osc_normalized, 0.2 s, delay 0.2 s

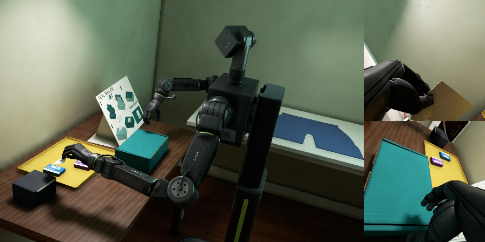R 457 -173 151, -13 -3 -99, 47 88 -9, 50, tips 13 8 105, 18 71 105, 4 71 105, -11 71 102, -23 72 92. L 580 387 185, 84 -1 -55, -55 2 -84, 0, tips 13 -36 104, 17 -45 105, 3 -45 105, -10 -42 102, -24 -42 91. Base. Camera -143 1396 913, 25 -88 -40, -94 -33 13

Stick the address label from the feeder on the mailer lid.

[0.000, 0.000, 0.000, 0.000, 0.000, 0.000, -0.25, 0.000, 0.000, 0.000, 0.000, 0.000, 0.000, 0.000, 0.000, 0.000, 0.000, 0.000, 0.000, 0.000, 0.000, 0.000, -0.101, -0.279, 0.003, -0.004, -0.015, 0.005, 1.00, 0.000, 0.000, 0.000, 0.000, 0.000, 0.000, 0.000, 0.000, 0.000, 0.000, 0.000, 0.000, 0.000, 0.000, 0.000, 0.000, 0.000, 0.000]
